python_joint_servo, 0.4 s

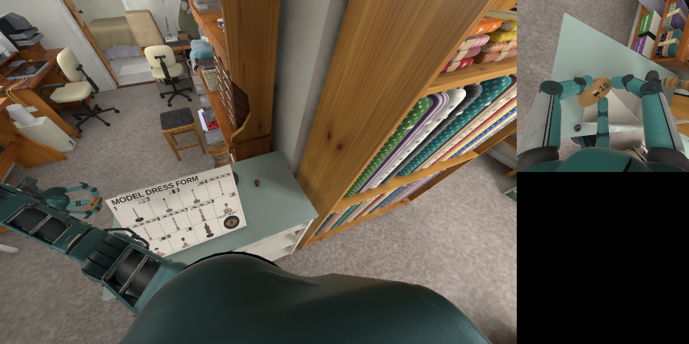R joints -45 57 60 -7 -79 135, 596 378 1011, 45 -34 -83, -27 -93 24, 34, tips 0 -26 152, 20 11 151, -23 13 152. Torso joints 655. Base. Head -24 52. Camera 98 -30 1543, 56 -25 -79, -41 -91 0
arm.servo_j([-0.779, 0.995, 1.042, -0.121, -1.385, 2.351])
arm.gripper.move(0.034)
arm.move_thumb(0.000, -0.026, 0.152)
arm.move_index(0.020, 0.011, 0.151)
arm.move_middle(-0.023, 0.013, 0.152)
torso.move(0.655)
base.move(0.000, 0.000, 0.000)
head.move(-0.421, 0.910)

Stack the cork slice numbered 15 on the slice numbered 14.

arm.servo_j([-0.682, 1.021, 1.188, -0.292, -1.495, 2.447])
arm.gripper.move(0.019)
arm.move_thumb(0.000, -0.023, 0.151)
arm.move_middle(-0.020, 0.011, 0.151)
